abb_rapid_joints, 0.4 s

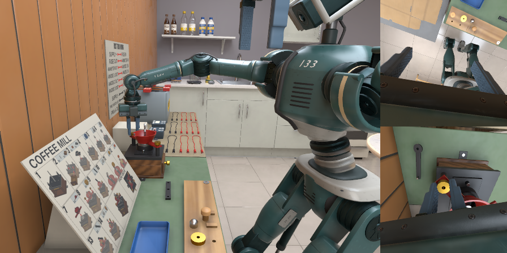R joints 98 39 -119 53 -70 75 91, 591 -379 907, 0 0 -100, -99 -15 0, 21. L joints 145 53 -105 101 -51 113 -128, 350 261 1249, 0 0 -100, 0 -100 0, 110. Torso joints 389. Base. Camera 533 688 1224, -16 -95 -26, -99 16 3
T_ROB_R: MoveAbsJ [97.5,39.2,-118.6,53.3,-70.5,74.8,91.2], vmax, fine, tool0;
T_ROB_R: g_MoveTo 21.4;
T_ROB_L: MoveAbsJ [145.4,52.8,-104.6,100.6,-51.0,113.0,-128.3], vmax, fine, tool0;
T_ROB_L: g_MoveTo 110.0;
Set_torso [388.6];
Set_base [0.0,0.0,0.0];

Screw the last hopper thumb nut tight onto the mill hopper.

T_ROB_R: MoveAbsJ [98.5,38.6,-120.9,53.3,-68.7,73.9,140.2], vmax, fine, tool0;
T_ROB_R: g_MoveTo 0.5;
T_ROB_L: MoveAbsJ [145.3,52.8,-104.6,100.6,-51.0,113.0,-128.4], vmax, fine, tool0;
